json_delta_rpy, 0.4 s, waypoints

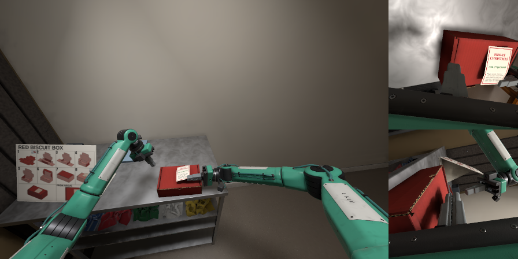R 593 -32 965, 0 100 -4, 0 4 100, 0. L 677 163 1002, -1 -41 -91, -2 -91 41, 0. Base. Camera 146 -10 1540, 85 -9 -52, -11 -99 0

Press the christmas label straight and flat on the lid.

{"right": {"position": {"x": 0.3, "y": 0.2, "z": -2.0}, "rotation": {"roll": -0.9, "pitch": -0.3, "yaw": 0.0}}, "left": {"position": {"x": 0.0, "y": 0.2, "z": -0.1}}}
